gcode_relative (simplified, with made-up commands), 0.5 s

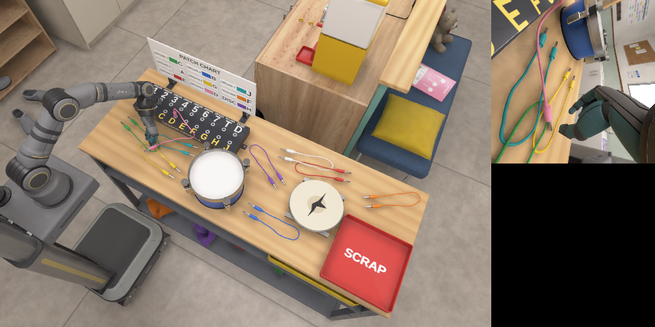R 418 -180 62, -42 22 -88, -47 -88 0, 13, tips 12 21 105, 13 58 105, 5 37 62. Base. Camera -11 -874 1259, 39 22 -89, 48 -88 0

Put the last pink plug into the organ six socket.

G91 G1 X-1.0 Y-2.3 Z-10.1 A-1.1 B-3.0 C-4.5 S13.0
